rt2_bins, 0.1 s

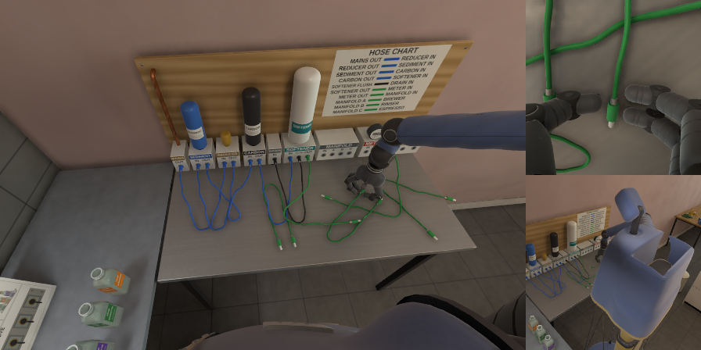R 655 -539 11, 3 -4 -100, 76 65 0, 25, tips 0 -25 158, 15 22 160, -15 23 160. Base. Head -9 51. Camera 132 -22 889, 62 -9 -78, -16 -99 -1

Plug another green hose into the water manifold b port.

0 128 128 127 128 128 128 230 128 129 128 128 127 128 128 127 128 128 128 128 128 128
